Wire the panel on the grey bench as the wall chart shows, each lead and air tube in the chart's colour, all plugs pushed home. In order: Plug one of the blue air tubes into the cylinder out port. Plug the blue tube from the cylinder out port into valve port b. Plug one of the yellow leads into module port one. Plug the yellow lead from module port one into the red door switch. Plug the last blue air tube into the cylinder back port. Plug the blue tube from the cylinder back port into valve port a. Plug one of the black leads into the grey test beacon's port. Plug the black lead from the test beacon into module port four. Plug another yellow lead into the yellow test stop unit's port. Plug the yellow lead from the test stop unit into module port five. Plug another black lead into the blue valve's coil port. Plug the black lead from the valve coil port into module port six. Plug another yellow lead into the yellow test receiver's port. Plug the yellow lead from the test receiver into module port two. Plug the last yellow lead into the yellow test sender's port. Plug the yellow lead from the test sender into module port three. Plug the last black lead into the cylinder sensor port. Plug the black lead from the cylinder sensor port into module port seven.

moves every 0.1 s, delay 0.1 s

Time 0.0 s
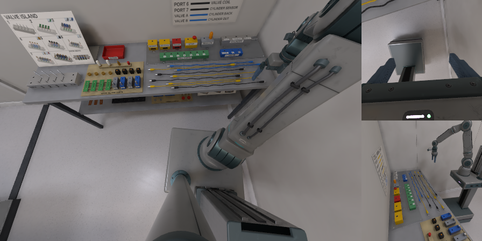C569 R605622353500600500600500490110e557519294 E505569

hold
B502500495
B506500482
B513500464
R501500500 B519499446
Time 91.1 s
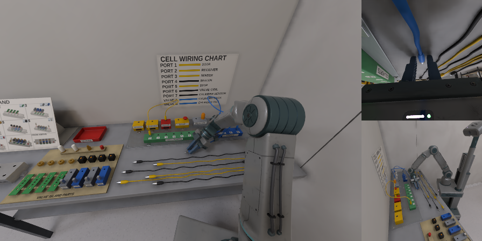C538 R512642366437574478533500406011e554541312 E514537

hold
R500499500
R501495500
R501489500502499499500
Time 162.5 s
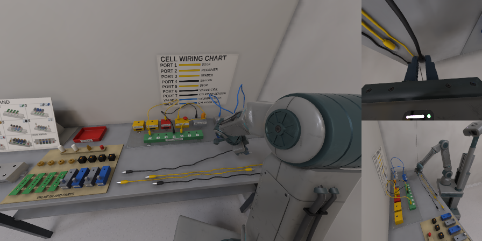C538 R587627355567574504513483598014e547527284 E514537

R492482514510511512500
R491482515510511512500
R490482516510512512500
R491483516511512512500
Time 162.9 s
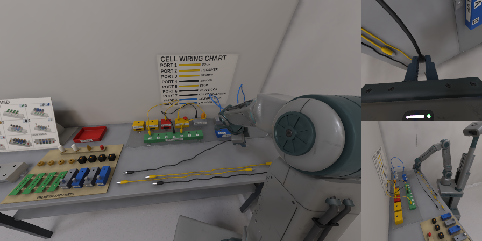C538 R583619361553584506532473591014e548526281 E514537

R491484517511511512500
R490485517510511512500
R489485518510511513500
R489485518510512513500
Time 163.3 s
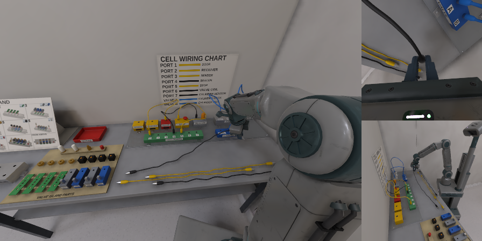C538 R579612368540591512551467579014e549525280 E514537

R490485517510512512500
R490486517510511512500
R490485518511511512500
R490485518511511513500
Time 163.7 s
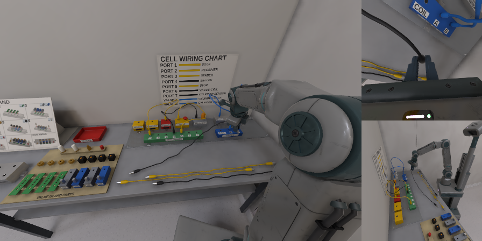C538 R575606375526595519569468565014e550525280 E514537

R490487518511511512500
R491491517510511512500
R492496517510511512500
R494504517510511513500
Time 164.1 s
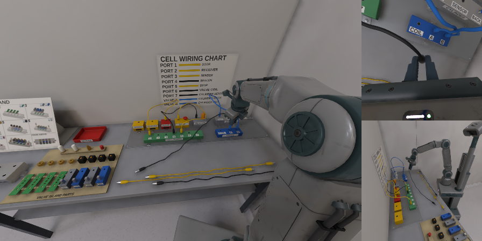C538 R570601382513594531584473548014e550525279 E514537

R496512517510511513500
R498516516510512513500
R498518516510512512500
R499518516510511512500
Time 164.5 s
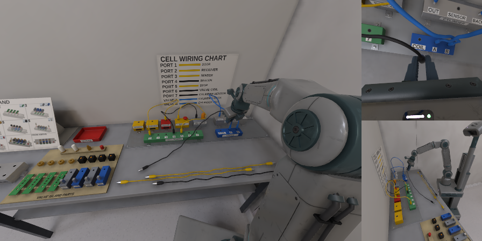C538 R568605389503591542594484530014e552526281 E514537

R498520517510510511500
R499522518509509510500
R498525519507507507500
R499527519505504505500
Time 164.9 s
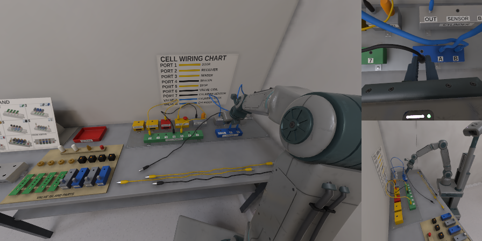C538 R568613396496584554599496514014e554528286 E514537

R498527517503502502500
R499522512
R499515507
R500507503
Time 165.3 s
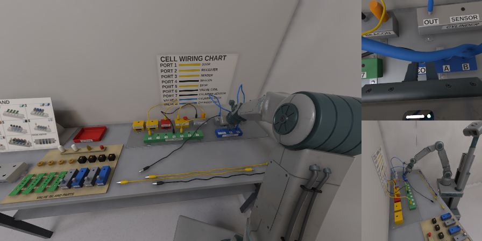C538 R567624403495581558600499509014e558531294 E514537

hold
hold
hold
R500501500
R500502499501500501500
